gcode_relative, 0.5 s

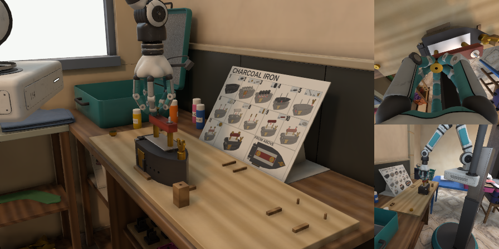R 406 202 192, 1 -1 -100, -73 -68 0, 22, tips 0 -19 146, 17 -6 146, 11 15 147, -11 15 147, -18 -6 147. Base. Camera 398 -746 428, 10 95 -29, 99 -10 -1

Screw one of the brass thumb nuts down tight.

G91 G1 X-0.1 Y0.2 Z-0.4 A0.0 B0.3 C14.9 S25.7
M100 (thumb) 0.0 -10.5 4.3
M100 (index) 10.6 -2.8 4.7
M100 (middle) 10.8 10.0 6.5
M100 (ring) -7.3 11.0 5.4
M100 (little) -11.5 -5.6 5.4
